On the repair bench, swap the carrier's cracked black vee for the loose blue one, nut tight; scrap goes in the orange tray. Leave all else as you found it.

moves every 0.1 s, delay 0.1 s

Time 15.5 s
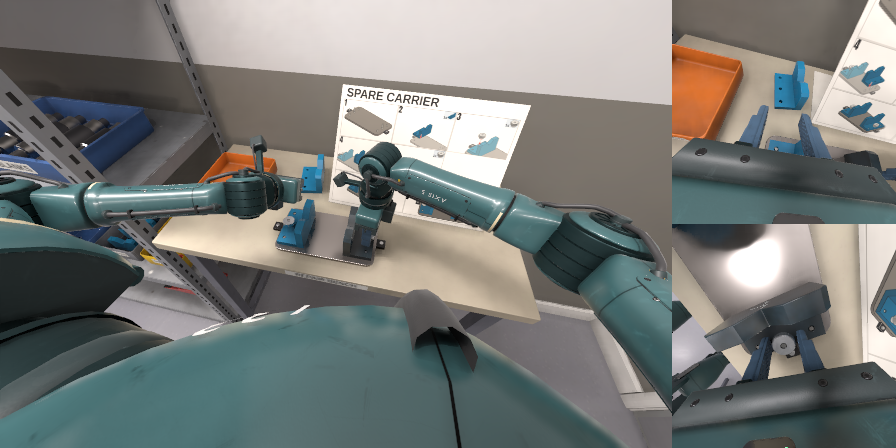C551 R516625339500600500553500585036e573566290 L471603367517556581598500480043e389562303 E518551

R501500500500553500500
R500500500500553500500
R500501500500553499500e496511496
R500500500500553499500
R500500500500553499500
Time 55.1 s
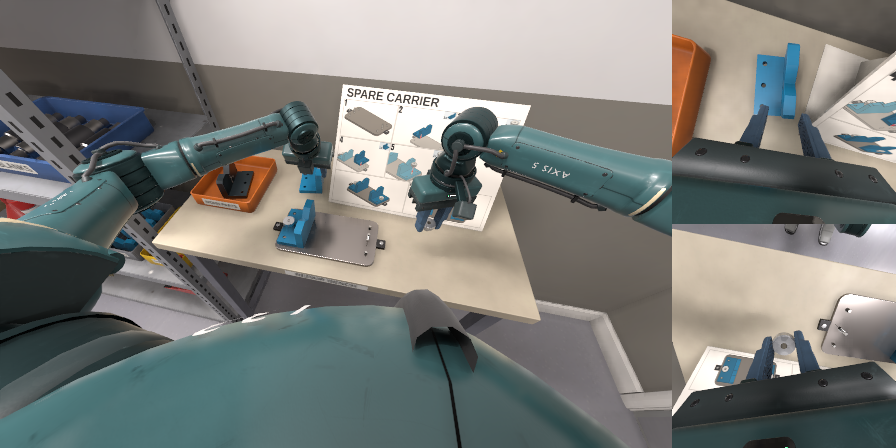C551 R546607333500600500402500481029e601548281 L485615386507590543598500483043e417566321 E518551

L497515506
L495510511
L495507515
L496506516
L498506518
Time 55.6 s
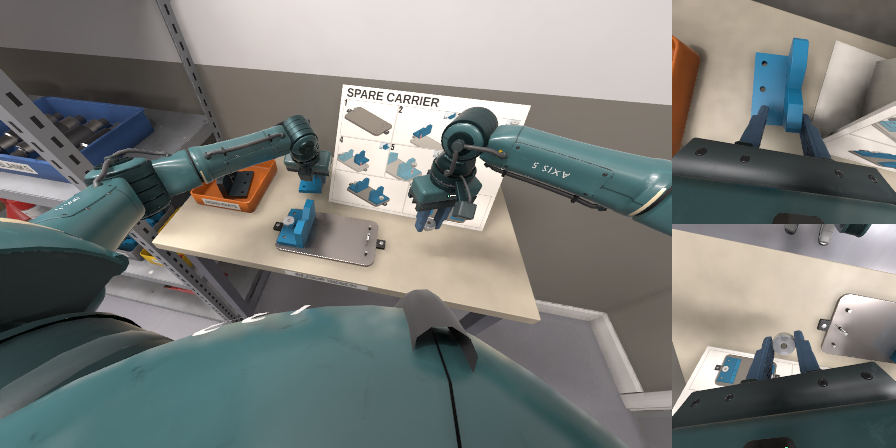C551 R546607333500600500402500481029e601548281 L483621391508590543598500482043e419568322 E518551

L501506519
L503506516
L503505512
L501502507
hold
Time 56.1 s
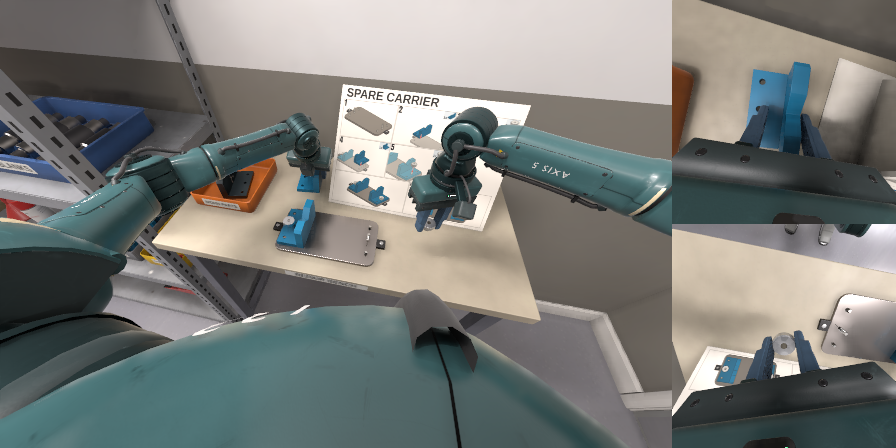C551 R546607333500600500402500481029e601548281 L484624399508590543598500482043e425568323 E518551

hold
L500500500500500500460
L500500500500500500460
L501500500500500500460
L500500500500500500467
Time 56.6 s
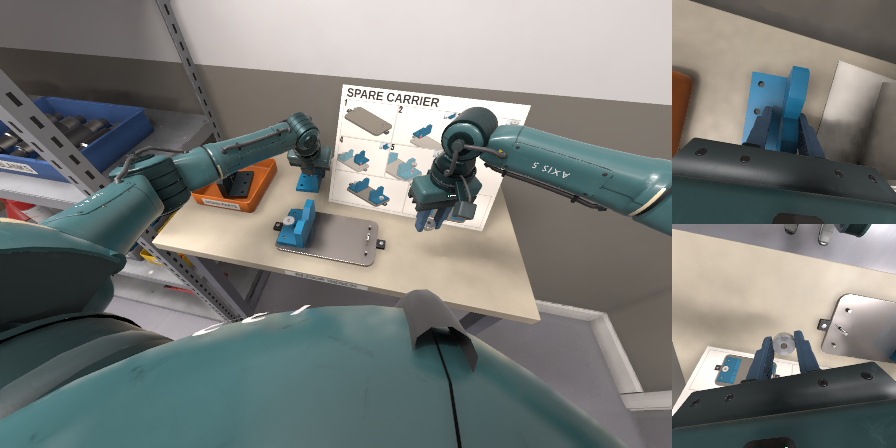C551 R546607333500600500402500481029e601548281 L484624399508590543598500482024e425568324 E518551

hold
hold
hold
L500496500
L500490500
L500480500
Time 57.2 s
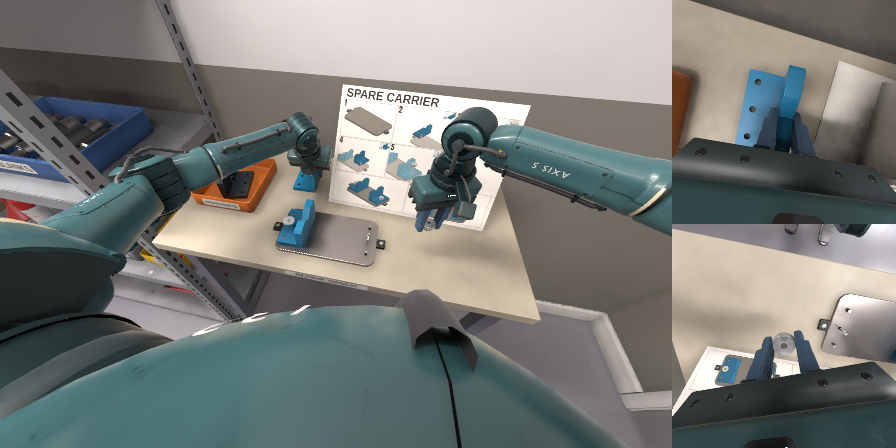C551 R546607333500600500402500481029e601548281 L483623399508590543598500482018e425568324 E518551

L500473500501499500500e495486504
L501471498500497500500
L502473496500495500500
L503480493500490500500
L503487491500486500500
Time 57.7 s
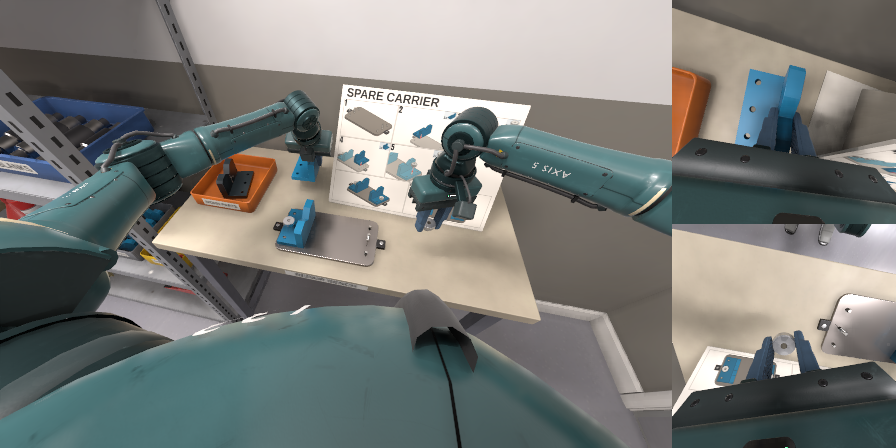C551 R546607333500600500402500481029e601548281 L484610398505590544599500488018e423562325 E518551

L504492489501484500500
L505493488501482500500
L505495487500481500500
L505495487500482500500
L504495487500482501500
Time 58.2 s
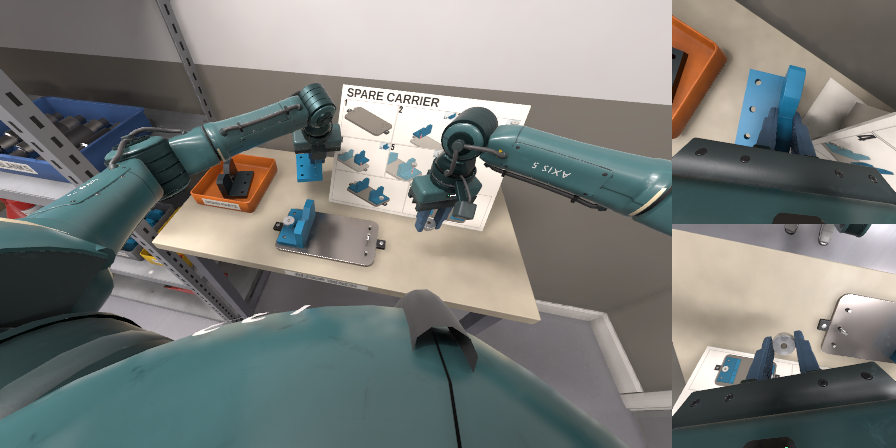C551 R546607333500600500402500481029e601548281 L486607392492590543598500520018e428562326 E518551

L505495486500481501500
L505495486500481500500
L505496486500482500500
L505496486500482500500
L504495486500482500500
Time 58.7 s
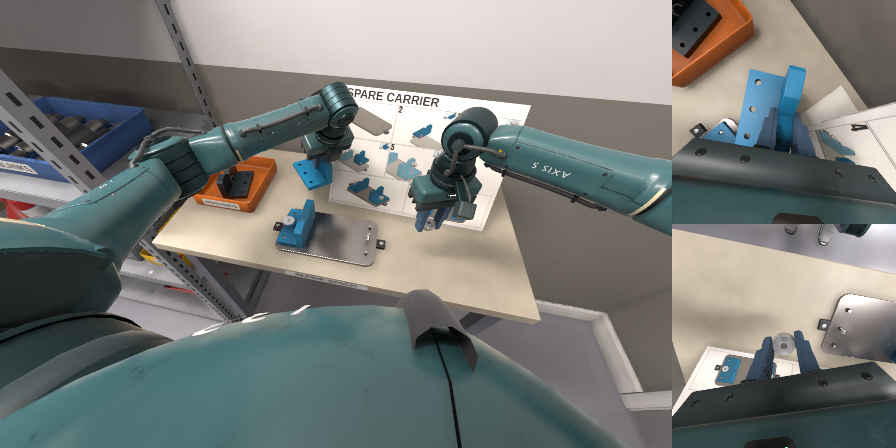C551 R546607333500600500402500481029e601548281 L489605384478590537586500551018e436563328 E518551

L505495486500482500500
L505495486501481501500
L505495485501481501500
L505495485500482500500e514496502
L505496485500482500500e512492503
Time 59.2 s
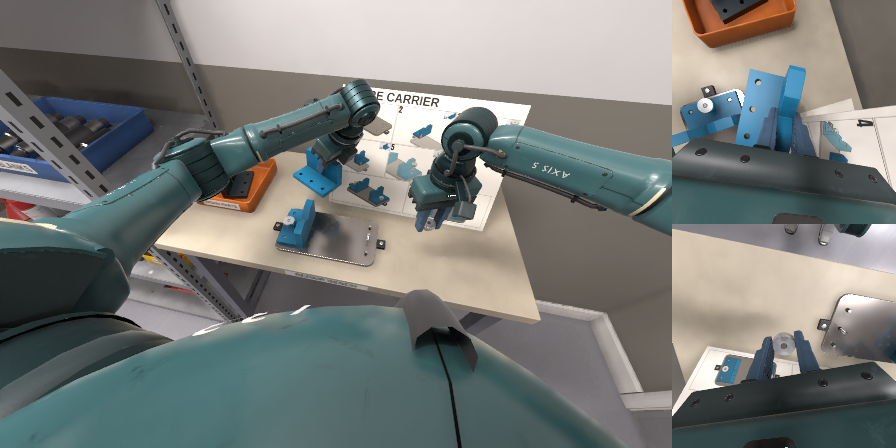C551 R546607333500600500402500481029e601548281 L491602377466590528563500578018e443563328 E518551

L506495486500482500500e512490503
L506495486500481500500e511488503
L506495485500481500500e509484504
L505495485500482500500e507481505
L506495486500482500500e508481504
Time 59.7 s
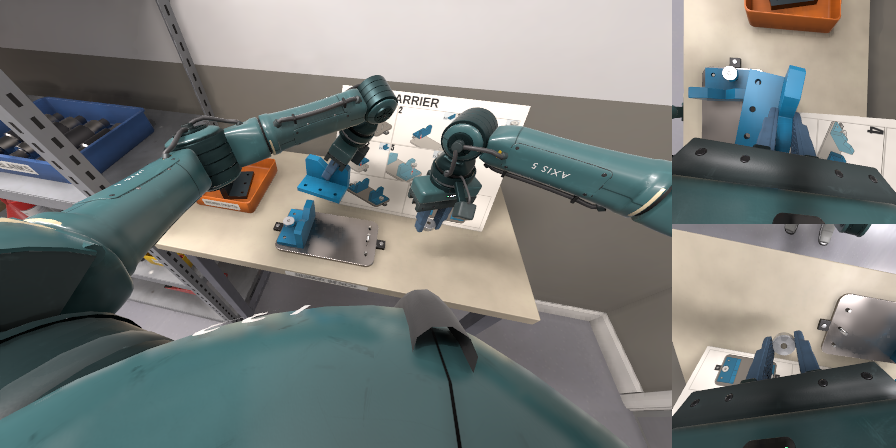C551 R546607333500600500402500481029e601548281 L494600369459590515533500594018e449556330 E518551

L506495486500481500500e508481503
L506495485500481500500e507484502
L506495485500482500500e506488501
L507495485500482500500e508489501
L507495485500482500500e507489501
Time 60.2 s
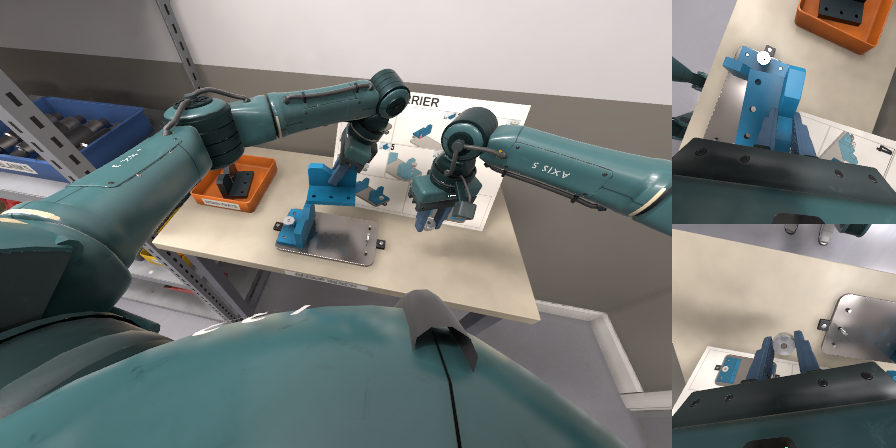C551 R546607333500600500402500481029e601548281 L497598361456590500499500600018e452549331 E518551

L507495485500481500500e504490500
L507495485500481500500e504493500
L507495485500482500500e505492501
L507495485500482500500e503491501
L507495486500482500500e500491500
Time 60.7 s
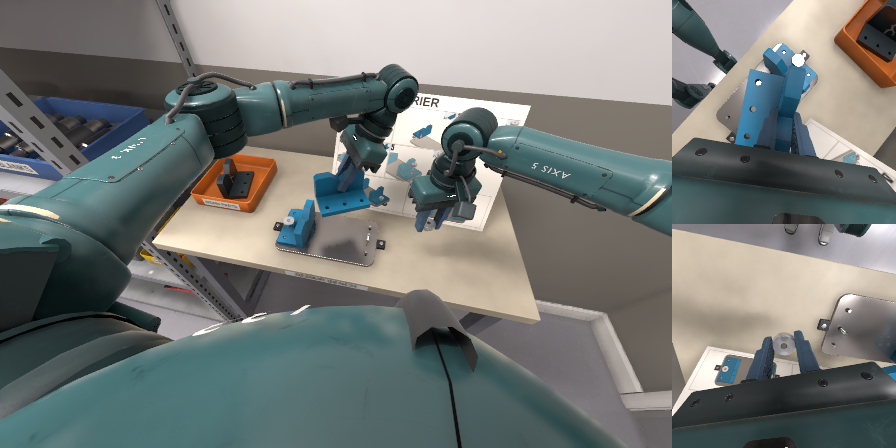C551 R546607333500600500402500481029e601548281 L501596353459590485466500594018e454544331 E518551

L507495486500481500500e499490500
L508495485500481500500e499491500
L508496486500482500500e500491501
L507497487500482500500e497490501
L506501489500481500500e496492501
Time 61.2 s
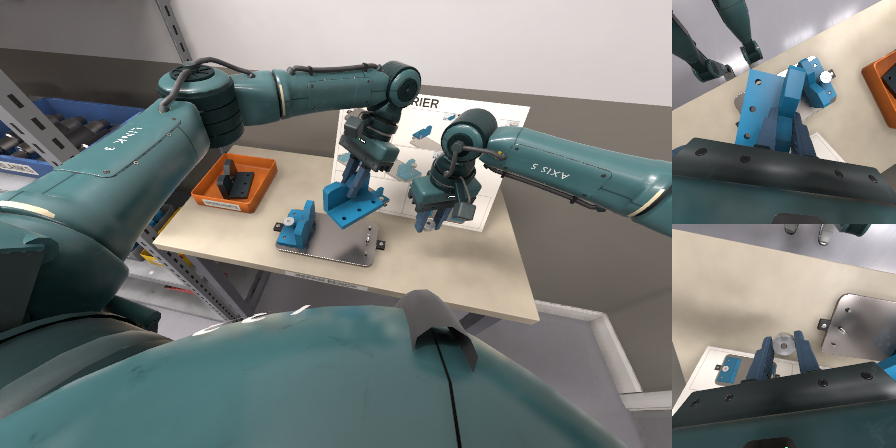C551 R546607333500600500402500481029e601548281 L505594345466590472436500577018e454539332 E518551

Re500498500 L505504492500481499500e495493500
L503510495499482500500e494501500
L502512498500482500500e493506501
L502513499500482500500e491508500
L501514499500482500500e490509500
